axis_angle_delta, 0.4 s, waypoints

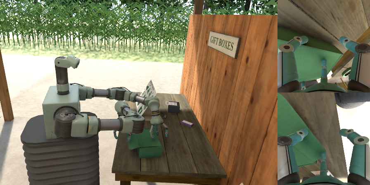R 400 102 76, 10 0 -99, -42 91 -5, 96, tips 0 -55 146, 48 28 147, -50 27 146. L 641 39 94, 13 -33 -93, 79 -54 30, 93, tips 0 55 147, 48 -28 147, -47 -25 146. Base. Camera 144 -1127 904, 25 90 -36, 97 -25 5

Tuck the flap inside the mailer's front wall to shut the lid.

right position: -0.6 -0.1 -3.6; rotation: -0.17 0.98 0.10 2.6; gripper: 9.5; thumb: 0.0 0.0 0.0; index: 0.0 0.0 0.0; middle: 0.3 0.0 0.0
left position: 0.0 -0.1 -0.7; rotation: 0.74 -0.67 0.10 0.8; gripper: 9.8; thumb: 0.0 0.0 0.0; index: 0.0 0.0 0.0; middle: -0.3 -0.8 0.2
base: 0.0 0.0 -0.1
